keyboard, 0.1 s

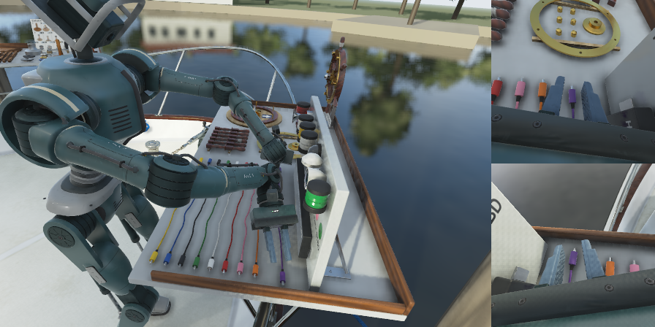R 115 547 470, 17 58 -80, -98 -1 -22, 27. L 160 548 947, 21 58 78, 96 1 -27, 27. Base. Camera 1494, 3 52 85, 100 -6 0

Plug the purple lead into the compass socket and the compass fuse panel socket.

R> f1 L> f1
